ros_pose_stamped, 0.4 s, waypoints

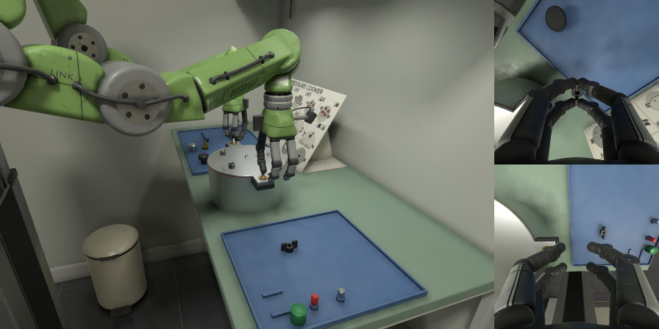R 468 -99 167, 0 0 -100, -13 -99 0, 32, tips 18 -24 146, 18 24 146, -18 23 147, -18 -24 146. L 545 305 120, 1 0 -100, 78 62 1, 0, tips 19 8 145, 18 -7 146, -18 -7 146, -18 8 145. Base. Camera 141 -639 465, 39 83 -41, 90 -43 -1
right_pose: {position: {x: 0.4677, y: -0.0992, z: 0.1670}, orientation: {x: -0.998, y: 0.063, z: 0.002, w: 0.002}}
right_gripper: {position: 0.0317}
right_thumb: {thumb_x: 0.0184, thumb_y: -0.0237, thumb_z: 0.1464}
right_index: {index_x: 0.0184, index_y: 0.0240, index_z: 0.1463}
right_middle: {middle_x: -0.0184, middle_y: 0.0234, middle_z: 0.1466}
right_ring: {ring_x: -0.0184, ring_y: -0.0240, ring_z: 0.1463}
left_pose: {position: {x: 0.5449, y: 0.3047, z: 0.1197}, orientation: {x: 0.436, y: 0.900, z: 0.002, w: 0.003}}
left_gripper: {position: 0.0000}
left_thumb: {thumb_x: 0.0189, thumb_y: 0.0083, thumb_z: 0.1453}
left_index: {index_x: 0.0184, index_y: -0.0066, index_z: 0.1461}
left_middle: {middle_x: -0.0184, middle_y: -0.0070, middle_z: 0.1458}
left_ring: {ring_x: -0.0184, ring_y: 0.0081, ring_z: 0.1452}
base: {forward: 0.0000, left: 0.0000, turn_left: 0.000}

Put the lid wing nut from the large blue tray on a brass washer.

right_pose: {position: {x: 0.4678, y: -0.0997, z: 0.1669}, orientation: {x: -0.998, y: 0.063, z: 0.002, w: 0.002}}
right_gripper: {position: 0.0318}
right_index: {index_x: 0.0184, index_y: 0.0244, index_z: 0.1464}
right_middle: {middle_x: -0.0184, middle_y: 0.0238, middle_z: 0.1461}
right_ring: {ring_x: -0.0184, ring_y: -0.0244, ring_z: 0.1463}
left_pose: {position: {x: 0.5301, y: 0.2253, z: 0.1697}, orientation: {x: 0.446, y: 0.895, z: -0.002, w: -0.002}}
left_thumb: {thumb_x: 0.0189, thumb_y: -0.0186, thumb_z: 0.1276}
left_index: {index_x: 0.0184, index_y: 0.0333, index_z: 0.1154}
left_middle: {middle_x: -0.0184, middle_y: 0.0326, middle_z: 0.1150}
left_ring: {ring_x: -0.0184, ring_y: -0.0316, ring_z: 0.1164}
